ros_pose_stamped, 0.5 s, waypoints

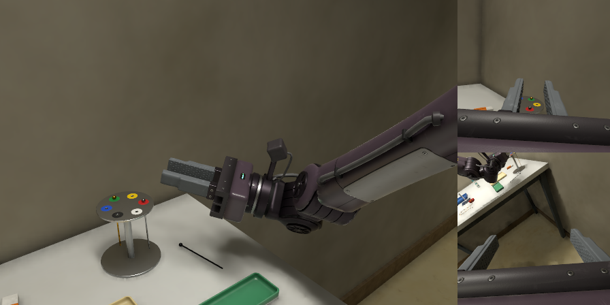R 416 -74 112, 22 89 -40, 88 -35 -32, 110. L 528 587 163, 64 74 23, 75 -66 2, 31. Camera 0 838 460, 75 -51 -42, -56 -83 0
right_pose: {position: {x: 0.4164, y: -0.0739, z: 0.1121}, orientation: {x: -0.737, y: -0.393, z: -0.366, w: 0.411}}
right_gripper: {position: 0.1100}
left_pose: {position: {x: 0.5280, y: 0.5874, z: 0.1629}, orientation: {x: -0.562, y: -0.265, z: -0.715, w: 0.320}}
left_gripper: {position: 0.0309}

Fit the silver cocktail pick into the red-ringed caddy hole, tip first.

left_pose: {position: {x: 0.5019, y: 0.5570, z: 0.1891}, orientation: {x: -0.561, y: -0.265, z: -0.716, w: 0.321}}
left_gripper: {position: 0.0602}
